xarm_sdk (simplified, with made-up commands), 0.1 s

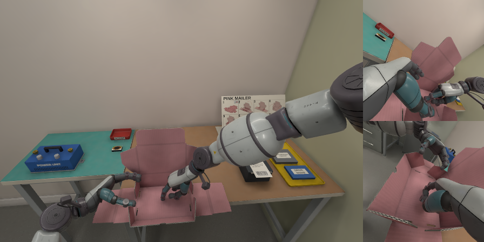R 618 86 22, -2 -9 -100, 2 100 -9, 0, tips 44 95 117, 40 136 150, 8 50 80. L 563 267 106, 20 -96 -20, -98 -22 4, 98, tips 22 1 154, 30 -117 155, 6 -117 154. Base. Head 9 32. Camera 191 14 685, 84 14 -53, 16 -99 0
right.set_servo_cartesian([618.5, 86.4, 21.6, -175.0, -0.9, 178.9])
right.set_gripper_position(0)
right.move_thumb(44.0, 95.5, 117.3)
right.move_index(40.0, 136.1, 149.7)
right.move_middle(7.7, 50.3, 80.3)
left.set_servo_cartesian([563.1, 266.8, 105.8, 168.0, -78.1, -65.6])
left.set_gripper_position(699)
left.move_thumb(21.5, 1.0, 153.6)
left.move_index(29.8, -117.3, 155.0)
left.move_middle(6.5, -117.4, 154.2)
base.move(0.0, 0.0, 0.0)
head.move(9.3, 32.3)

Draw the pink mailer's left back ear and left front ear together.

right.set_servo_cartesian([618.2, 85.1, 13.4, -172.4, -0.7, 178.9])
right.move_thumb(45.0, 95.8, 117.2)
right.move_index(39.4, 130.3, 151.3)
left.set_servo_cartesian([549.1, 264.2, 99.3, 162.6, -78.2, -60.9])
left.move_thumb(21.7, 0.9, 153.5)
left.move_index(29.8, -117.1, 154.9)
left.move_middle(5.0, -116.7, 154.3)
base.move(0.1, 0.0, 0.0)
